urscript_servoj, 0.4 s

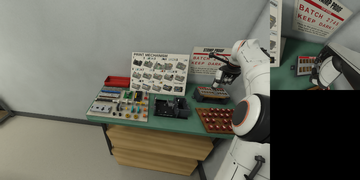R joints 15 23 67 -21 72 -10, 727 -152 113, -12 12 -99, 91 -38 -16, 7, tips 24 46 154, 25 86 157, 9 63 89, -15 60 80, -31 59 73. Torso joints 304. Base. Camera 25 180 535, 77 22 -60, 28 -96 0
servoj([0.2608, 0.4053, 1.1700, -0.3677, 1.2630, -0.1828])
rq_move(242)
set_thumb([0.024, 0.046, 0.154])
set_index([0.025, 0.086, 0.157])
set_middle([0.009, 0.063, 0.089])
set_ring([-0.015, 0.060, 0.080])
set_little([-0.031, 0.059, 0.073])
set_torso([0.304])
set_base([0.000, 0.000, 0.0000])

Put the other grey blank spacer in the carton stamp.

servoj([0.2714, 0.5687, 0.9688, -0.3712, 1.3507, -0.2069])
rq_move(255)
set_thumb([0.025, 0.050, 0.153])
set_index([0.026, 0.082, 0.155])
set_ring([-0.015, 0.062, 0.079])
set_little([-0.030, 0.059, 0.072])
set_base([0.000, 0.000, 0.0003])
